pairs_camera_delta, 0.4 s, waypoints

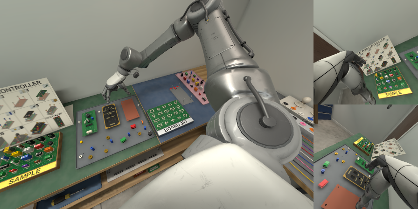R -216 -42 651, 0 66 75, -91 31 -28, 104, tips 9 -10 133, 26 112 135, 6 113 135, -11 43 76. L -599 63 234, 0 66 75, 63 58 -51, 104, tips 9 10 133, 25 -112 135, 6 -113 135, -11 -113 131. Base. Head -39 48. Camera 636, 0 -66 -75

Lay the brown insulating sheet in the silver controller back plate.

R: position x=+4 y=+3 z=+13 grip=-8 thumb thumb_x=+1 thumb_y=+8 thumb_z=+1 index index_x=+0 index_y=-6 index_z=+1 middle middle_x=+0 middle_y=-6 middle_z=+0 ring ring_x=+0 ring_y=+0 ring_z=-4 | L: position x=+0 y=+0 z=+0 rotation rx=+0.0 ry=+0.0 rz=+0.0 | base forward=+0 left=+0 turn_left=+0.0 | head pan=+0.1 tilt=+0.0
